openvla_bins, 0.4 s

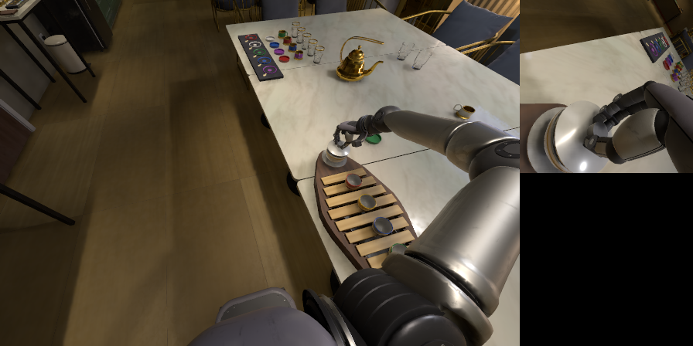R 289 -106 732, 2 58 81, -47 -72 52, 13, tips 13 24 104, 18 50 105, 4 51 105, -9 34 56. Base. Head -15 55. Camera 673, 0 -57 -82

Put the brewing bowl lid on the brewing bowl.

128 131 134 129 128 128 0 128 128 128 128 128 128 128 128 128 128 128 128 128 128 128 128 128
